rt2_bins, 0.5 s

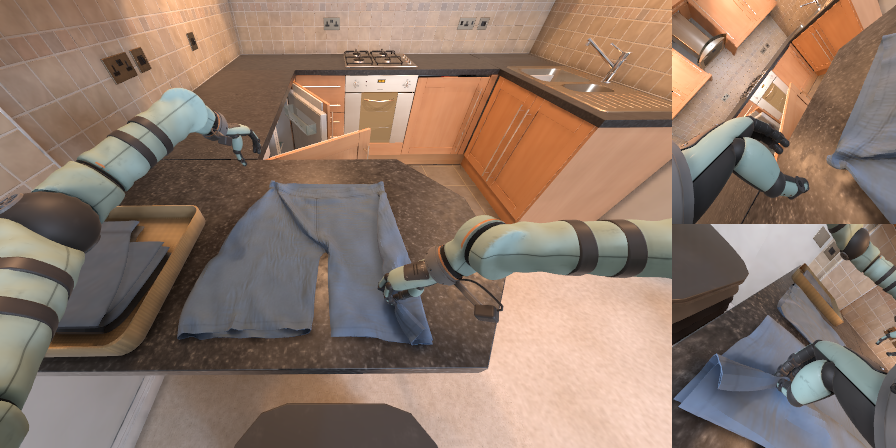R 347 -121 933, 0 -1 -100, 16 99 0, 0, tips 11 43 99, 19 45 104, 3 48 104. L 725 244 1033, 13 -6 -99, -90 41 -14, 46, tips 13 -10 105, 18 -69 105, 3 -68 105. Base. Head 0 39. Camera 148 0 1363, 69 0 -73, 0 -100 0

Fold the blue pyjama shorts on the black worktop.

0 127 117 155 117 130 127 255 127 129 127 128 127 127 128 128 128 128 128 128 128 128 128 109 128 128 128 128 128 128 128 128 128 128 128 128 128 128
